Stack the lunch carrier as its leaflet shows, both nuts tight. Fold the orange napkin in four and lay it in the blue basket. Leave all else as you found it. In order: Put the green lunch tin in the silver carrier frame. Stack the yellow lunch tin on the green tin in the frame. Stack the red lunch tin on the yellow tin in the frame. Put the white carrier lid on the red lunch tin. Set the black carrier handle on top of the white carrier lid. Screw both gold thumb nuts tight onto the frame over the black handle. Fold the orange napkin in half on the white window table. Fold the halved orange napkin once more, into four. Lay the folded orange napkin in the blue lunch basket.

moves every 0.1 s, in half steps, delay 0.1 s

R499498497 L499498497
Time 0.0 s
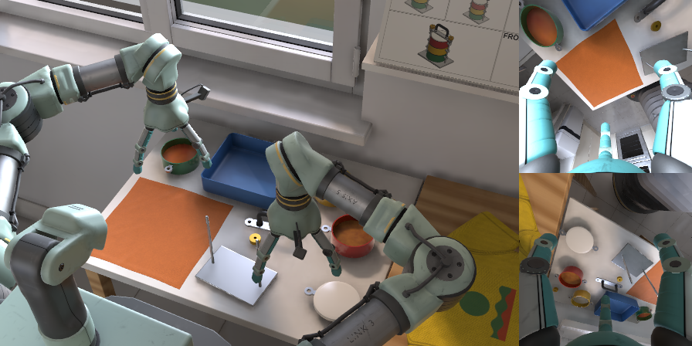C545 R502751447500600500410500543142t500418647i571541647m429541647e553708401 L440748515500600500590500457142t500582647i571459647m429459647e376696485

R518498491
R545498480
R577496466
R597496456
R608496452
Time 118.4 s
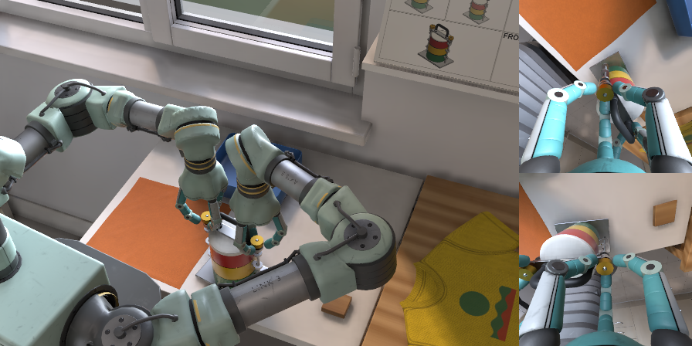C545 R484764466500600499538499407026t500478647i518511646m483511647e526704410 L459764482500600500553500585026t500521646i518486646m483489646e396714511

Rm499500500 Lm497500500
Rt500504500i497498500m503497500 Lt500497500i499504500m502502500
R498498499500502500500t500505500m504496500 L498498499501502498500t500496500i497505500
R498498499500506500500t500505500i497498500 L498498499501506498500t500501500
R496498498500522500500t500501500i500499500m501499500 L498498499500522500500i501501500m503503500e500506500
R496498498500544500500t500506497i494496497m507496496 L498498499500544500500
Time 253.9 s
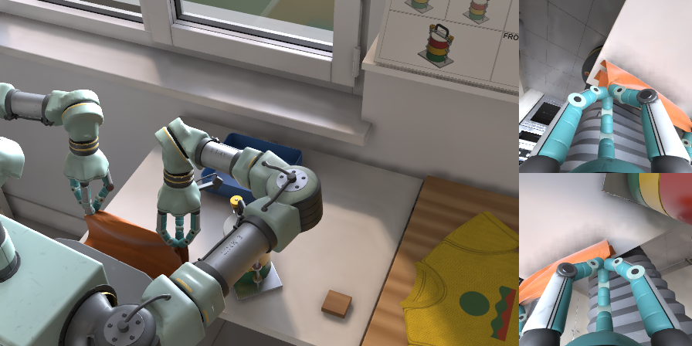C545 R444783484491597479510479403001t500489646i505502647m491502647e501718450 L392782509490597479581520555000t500513645i502499646m491498646e328720523

R529550559497500501500 L528548561
R531548560497500501500 L530546561497500501500
R534542563 L532540562
R535534566499500502500 L535536566
R535526566 L535528566500500500500
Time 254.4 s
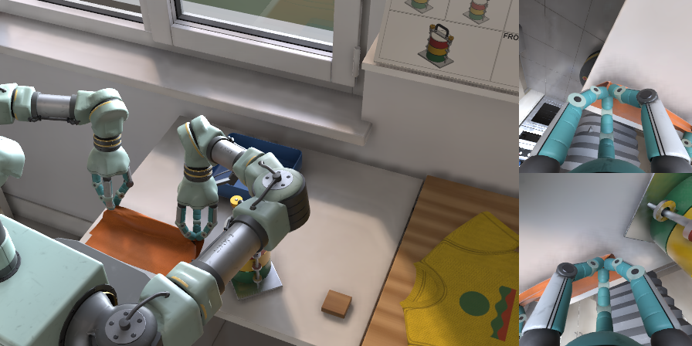C545 R451794499490596476510477403001t500489646i505502647m491502647e495723455 L399793523489596476581523554000t500513645i502499646m491498646e337724525

R536520564 L536520564
R533514556 L533512556
R527510544 L527508544
R516504526 L516504526
L506500510
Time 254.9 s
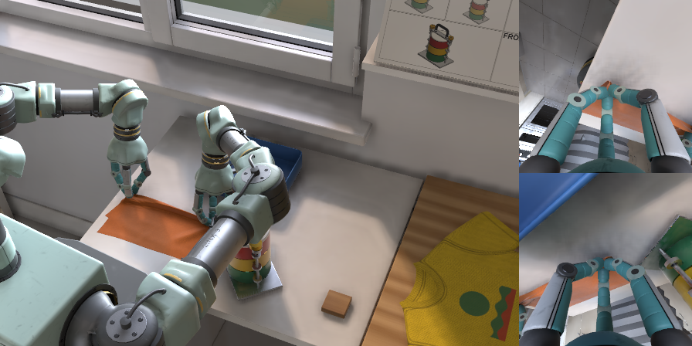C545 R458797511489596476511477403001t500489646i505502647m491502647e487725460 L406797536489596476581523554000t500513645i502499646m491498646e348725525

hold
hold
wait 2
L501496498t500484491i479512482m524510483
L501494498t500494496i494503492m511503492
L501492498t500506500i511493499m495494499
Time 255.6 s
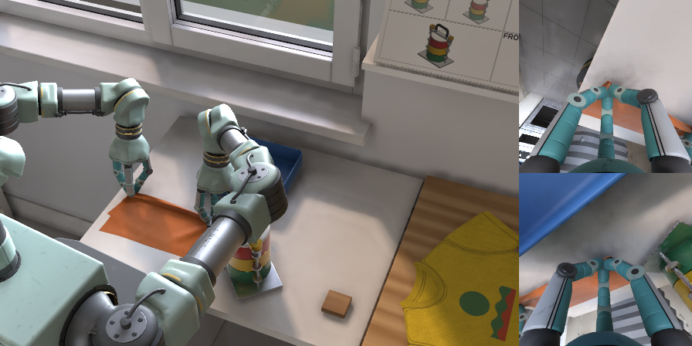C545 R458797512490596476510477403001t500489646i505502647m491502647e486725460 L406797536489596476581523554000t500513645i502498646m492498646e348725525

L501490498t500510502i517490501m489491501
L499486497t500512503i519489503m486490503
L500482496t500507502i512494502m491494502
L500476496t500502500i504498500
L503470495503500499500
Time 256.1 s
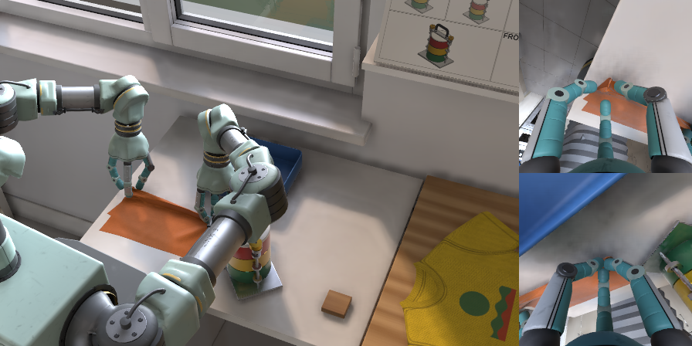C545 R458797512490596476510477403001t500489646i505502647m491502647e486725460 L406794536489596476581523554031t500524647i521488646m480488647e348723525

L502468487511500496500i499500500
L504470478520500492500
L505478462526502488500
L508486451528502487500
L511492445526502488500
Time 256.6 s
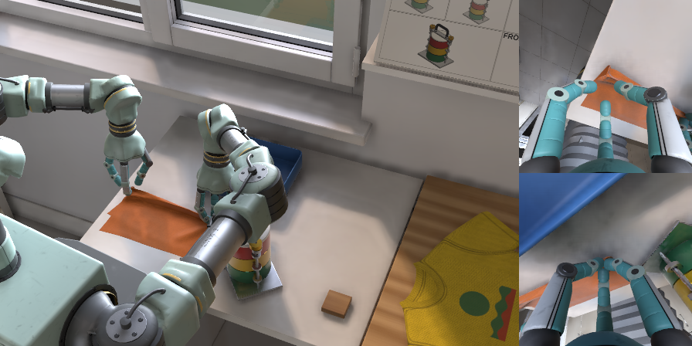C545 R458797512490596476510477403001t500489646i505502647m491502647e486725460 L407789532494599488582511556031t500523646i520488646m480488647e343721525

L511496450519502489500
L507498468510502494500
L503498484504500497500
hold
hold
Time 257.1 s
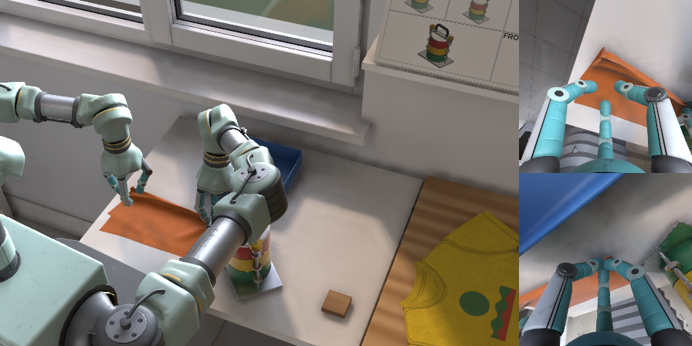C545 R458797512490596476510477403001t500489646i505502647m491502647e486725460 L409789525500600499583500556031t500523646i520488646m480488647e339722525

hold
L498512495
L497528492
L496540489
L496538489
L498534490
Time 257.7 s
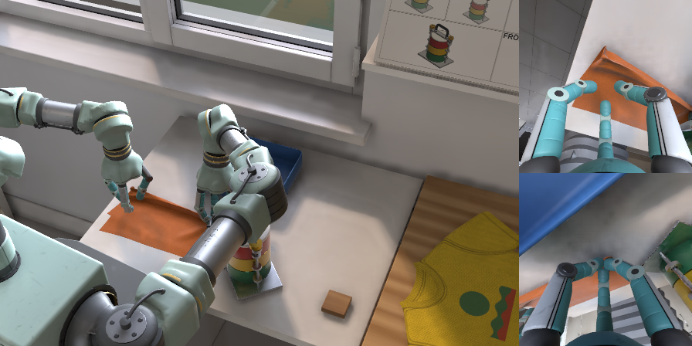C545 R458797512490596476510477403001t500489646i505502647m491502647e486725460 L408795524500600499583500556031t500523646i520488646m480488647e339725525

L497526492
L498516495
hold
hold
hold
hold
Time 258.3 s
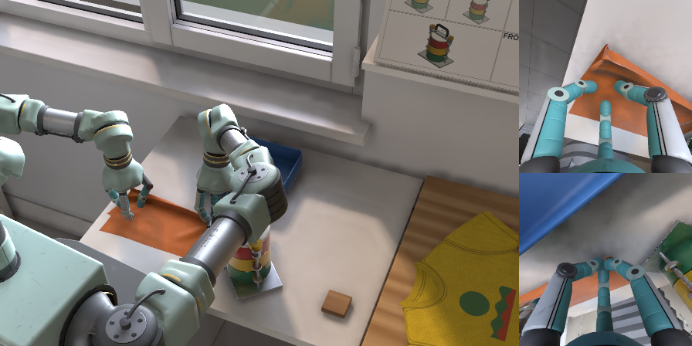C545 R458797511490596476510477403001t500489646i505502647m491502647e486725460 L408799523500600499583500556030t500523646i520488646m480488646e338728525

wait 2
Li501500501
L500500500502502501500m500501500
L502500505502504501500
L503500508500506500500
L504500511500508500500
L503500512500508500500t500500501
L505500513500508500500
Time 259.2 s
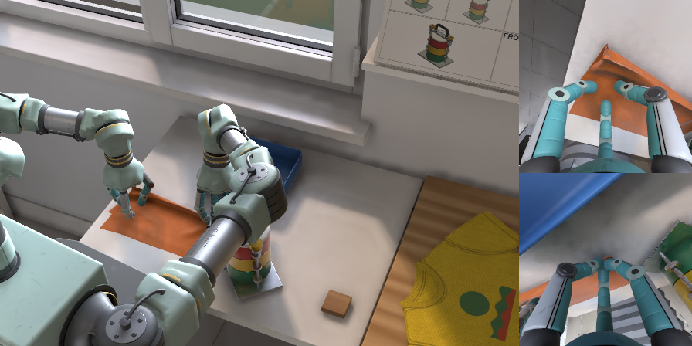C545 R458797511490597476510477403001t500489646i505502647m491502647e486725460 L408799525500600500585500553030t500523646i519489646m480489646e339727525

L505500513500508500500i502500501
L504500511500508500500
L503500508500506500500
Lm500499500
Lt500502500i502500501
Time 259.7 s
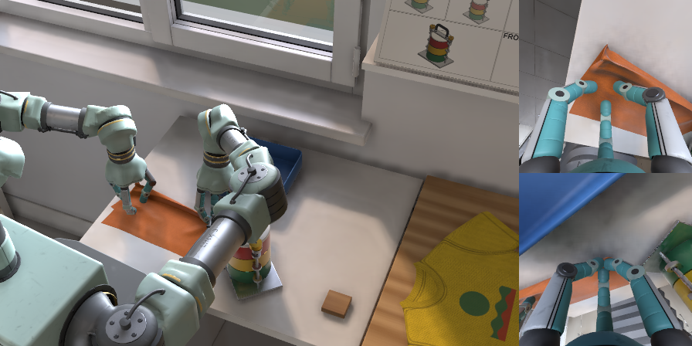C545 R458797511490597476510477403001t500489646i505502647m491502647e486725460 L409799528500600500588500548029t500522647i519489647m480489646e340727525

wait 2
Li503500501
L500496500t500505500i507497500m497498500
L501488498t500516500i516492500m489494500
R501498498503500499500 L501476498500496500500t500519500i518490500m488493500
R500498496506502496500 L500460500500484500500t500510500i511493500m491495500
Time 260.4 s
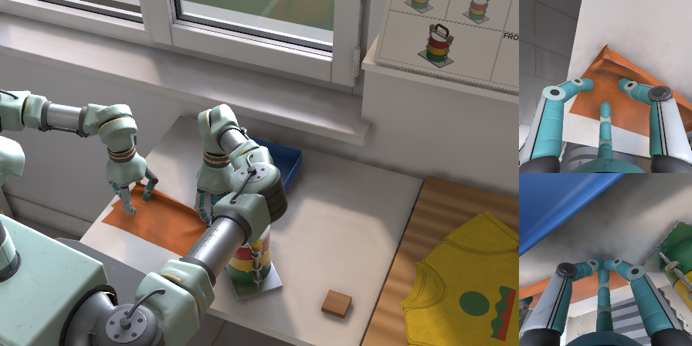C545 R458797512490596476510477403001t500489646i505502647m491502647e486725460 L409798528500600499588500548048t500533647i528484647m474485647e340726525

R500496496512504493500 L502452505500470500500t500501500i502498500
R500496496515504492500 L503456512502460501500t500497500i497501500
R500496496517504493500 L506464521502458501500
R500498496518504491500e524512483 L507478526502458501500
R498498495518506491500 L508490529500458500500
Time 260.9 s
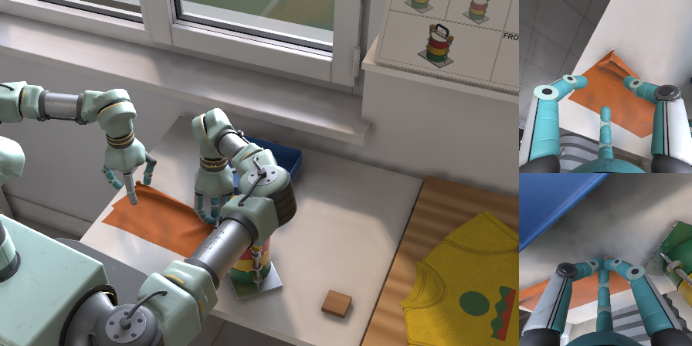C545 R458797512495599487507488401001t500489646i505502647m491502647e492724457 L410789532500600500571500571059t500538647i533481647m468481647e340722525

R498498495517506493500 L507500526500458500500
R500496496516504494500 L506504521500462500500
R500496496512502495500 L503506512500470500500
R499498497509502495500 L502504505502480501500
hold
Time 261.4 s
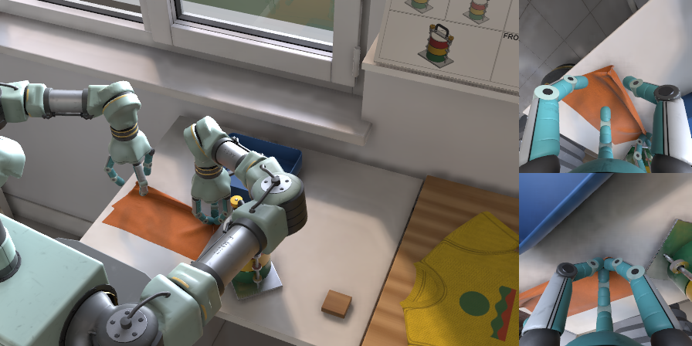C545 R458797512500600498503498400001t500489646i505503647m491502647e496725454 L411791537500600500549500587059t500538647i533481647m468481647e342724525

hold
L499498497500500500500
hold
Ri472484477
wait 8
R502500496 L504496500t500498500i498501500m501501500
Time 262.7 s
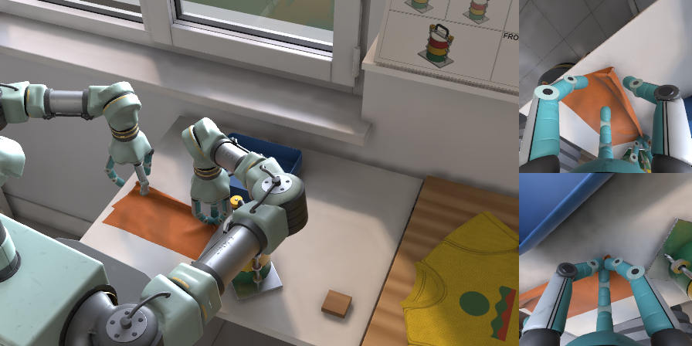C545 R458797512500600499503499400001t500489646i505503647m491502647e496725454 L411791537500600500548500588059t500538647i533481647m468481647e342724525

Rt500516490i478487482m522490484 L510498503500502500500t500495500i495503500m504503500
Rt500501496i496498493m505499494 L513498504t500495500
R499494497t500487500i514508499m489509500 L514502507500504500500t500495500i495503500m504502500
R499488497t500483501i519511500m484512501 L513506506t500495500i495503500m504502500
R499482497500504500500t500483502i520512501m482513502 L511510505500504500500t500499500i498501500m501500500
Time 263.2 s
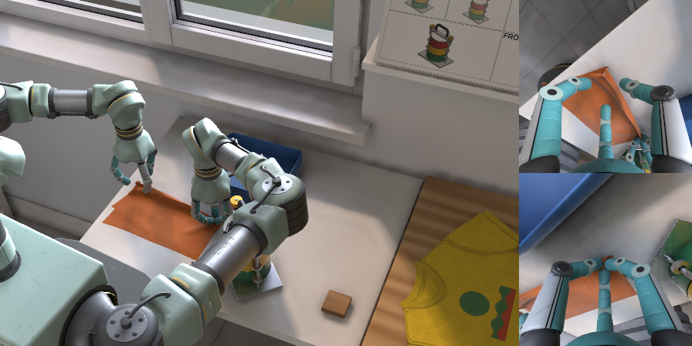C545 R458797512500600499503499400021t500479646i514508646m485508646e496725454 L414791538500600500550500587046t500531647i526485647m473484647e345725525

R499476497500514500500t500492501i511506501m490506501 L506512501t500494498i492504497m508504497
R498472499500524500500t500498500i504502500m497502500 L503514499t500498500i499501500m502501500
R495474502500534500500t500501500 L501516498t500496499i495503499m505503499
R490480506502540501500 L501516498t500493498i491505497m508505497
R488488505500544500500 L501514498t500501501i502499501m499500501
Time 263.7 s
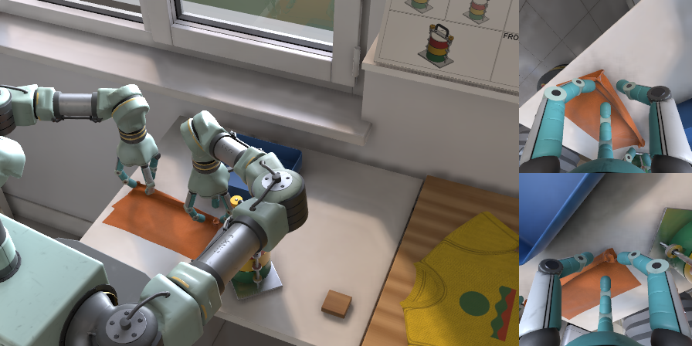C545 R457792512500600499483499401041t500472647i525514646m475514646e495723454 L414795539500600500551500586032t500525645i520489645m479488645e346727525

R488494505501546498500 L499512497t500503501
R489498504501548498500 L499508497
R493498501500544500500 L499506497
R496498498500530500500 Lm499499500
L502500496
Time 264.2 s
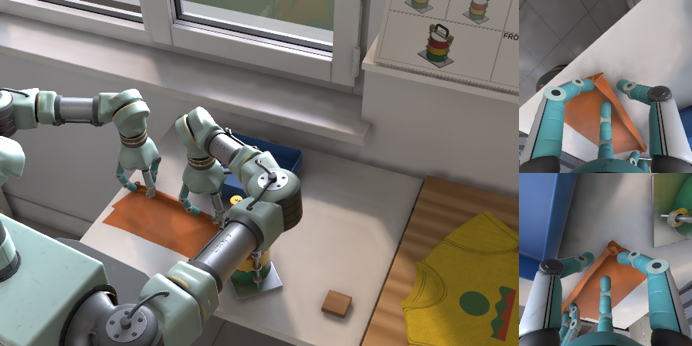C545 R455792514500600499453499412041t500472647i525514646m475514646e494724455 L414798539500600500551500586039t500528646i524486647m476487647e346728525

hold
hold
hold
R496510498
R492522498
R492530498
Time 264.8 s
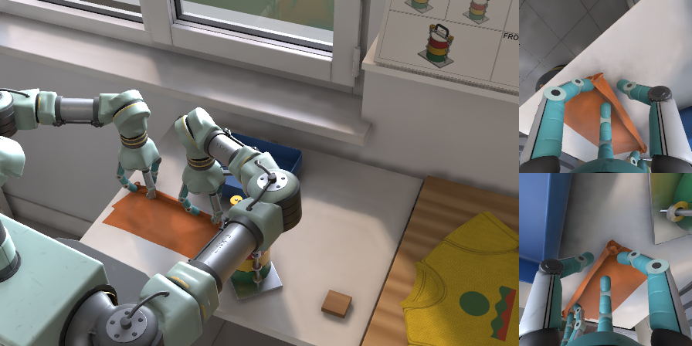C545 R455794514501600499450500413041t500472647i525514646m475514646e493726456 L414798539500600500550500586040t500528646i524486647m476486646e346729525

R496528498
R500518496
hold
hold
hold
